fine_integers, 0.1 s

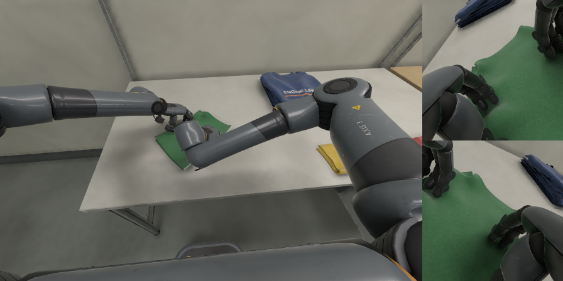R 514 -16 842, 8 5 -100, 77 -64 3, 62, tips 17 7 123, 27 86 125, 6 86 125, -16 86 121. L 624 79 843, -3 -7 -100, -58 82 -4, 50, tips 17 -15 123, 27 -81 125, 6 -82 124, -15 -75 121. Base. Head -5 52. Camera 123 -7 1366, 61 -5 -79, -9 -100 0
51416,-1552,84162,-28302,-13219,-1494,6229,1689,740,12345,2714,8605,12474,560,8632,12473,-1612,8636,12114,62415,7903,84269,9327,-29480,905,4958,1692,-1511,12277,2663,-8072,12466,560,-8168,12427,-1505,-7463,12137,0,0,0,-857,9085

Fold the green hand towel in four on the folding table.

51517,-1558,83691,-28296,-13199,-1445,5232,1690,1236,12345,2714,8114,12474,560,8138,12473,-1613,8148,12113,62366,8054,83715,9304,-29415,772,1106,1942,-4650,11530,2510,-6240,12118,560,-6894,12227,-1521,-7442,12136,-2,0,1,-857,9079
